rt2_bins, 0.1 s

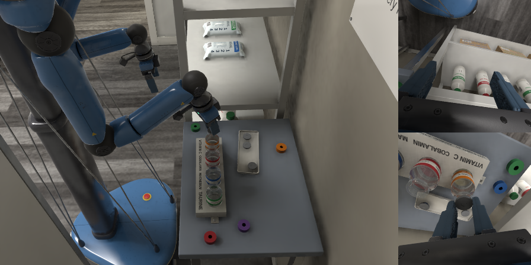R 436 -85 127, 22 12 -97, -46 89 1, 28. L 222 229 93, 15 0 -99, 0 100 0, 94. Base. Camera 390 -888 962, 0 68 -73, 100 -5 -4

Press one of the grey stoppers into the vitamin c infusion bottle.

0 128 128 124 126 128 128 253 128 128 128 128 128 128 0 128 128 128
